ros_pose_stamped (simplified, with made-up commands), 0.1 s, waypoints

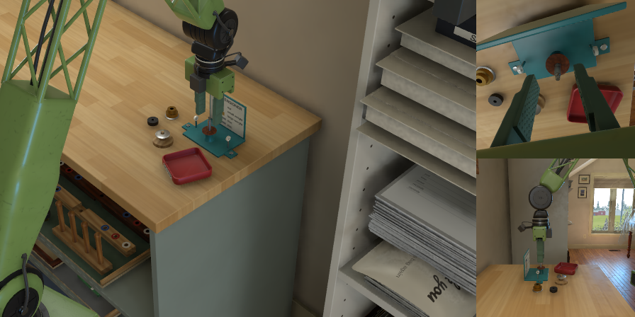R 685 -52 66, 0 1 -100, -24 -97 -1, 44. Camera -538 -833 1130, 67 39 -63, 52 -86 3
pose: {position: {x: 0.6851, y: -0.0516, z: 0.0657}, orientation: {x: -0.993, y: 0.118, z: 0.000, w: 0.004}}
gripper: {position: 0.0438}

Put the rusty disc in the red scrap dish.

pose: {position: {x: 0.6847, y: -0.0534, z: 0.0487}, orientation: {x: -0.993, y: 0.118, z: 0.001, w: 0.002}}
